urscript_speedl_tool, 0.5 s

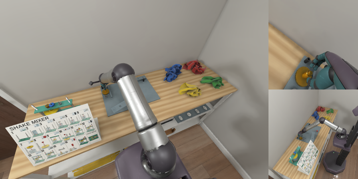R -276 755 682, 0 100 -1, -39 1 92, 29, tips 15 25 125, 24 69 125, 6 69 125, -10 40 66, -22 39 60. Base. Camera 833, 0 75 66, 100 0 0

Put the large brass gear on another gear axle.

speedl(in_tool([0.001, 0.000, 0.035, -0.01, -0.01, 0.00]), a=5)
rq_move(220)
set_thumb([0.000, 0.014, 0.000])
set_index([-0.001, -0.020, -0.001])
set_middle([0.000, -0.013, 0.000])
set_ring([0.000, 0.000, 0.000])
set_little([0.000, 0.000, 0.000])
set_base([0.000, 0.000, 0.000])
